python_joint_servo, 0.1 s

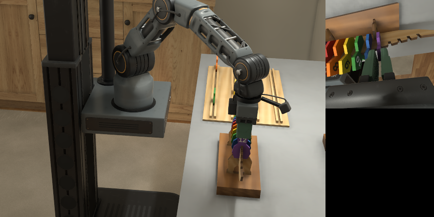R joints 48 35 75 0 70 -46, 420 -398 171, -1 0 -100, -3 -100 0, 9. Torso joints 397. Base. Camera 299 -1675 888, -7 89 -46, 100 9 2
arm.servo_j([0.834, 0.614, 1.309, -0.006, 1.227, -0.799])
arm.gripper.move(0.009)
torso.move(0.397)
base.move(0.000, 0.000, 0.000)

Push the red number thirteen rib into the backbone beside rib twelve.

arm.servo_j([0.820, 0.568, 1.288, -0.006, 1.295, -0.755])
arm.gripper.move(0.010)
